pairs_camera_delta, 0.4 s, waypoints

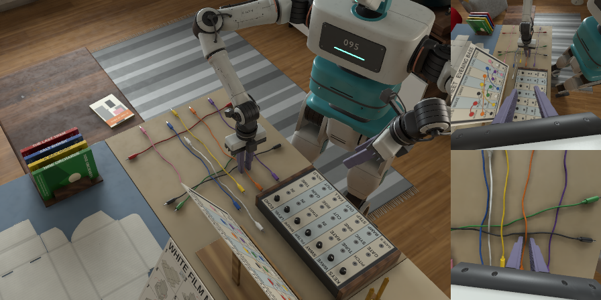R 65 59 1708, 0 66 75, 87 -37 33, 17. L 322 16 1246, -38 33 86, 66 -56 50, 45. Base. Camera 1325, 0 -67 -75

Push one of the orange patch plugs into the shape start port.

R: position x=+0 y=+1 z=+1 rotation rx=+0.0 ry=+0.1 rz=-0.1 grip=-17 | L: position x=-1 y=+0 z=+0 rotation rx=-0.2 ry=-0.1 rz=+0.0 | base forward=+0 left=+0 turn_left=+0.0
